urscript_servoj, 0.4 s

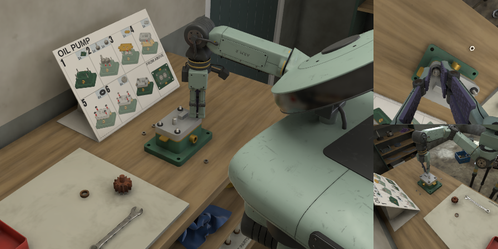R joints 77 114 -76 97 -64 100 162, 665 -186 110, 0 0 -100, -68 73 0, 19. Torso joints 581. Base. Camera -154 598 848, 61 -55 -57, -67 -75 1
servoj([1.3407, 1.9975, -1.3214, 1.6860, -1.1111, 1.7450, 2.8306])
rq_move(215)
set_torso([0.581])
set_base([0.000, 0.000, 0.0000])

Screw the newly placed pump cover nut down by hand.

servoj([1.3096, 1.9043, -1.2489, 1.6861, -1.1889, 1.8312, 2.1553])
set_base([0.000, 0.000, 0.0002])
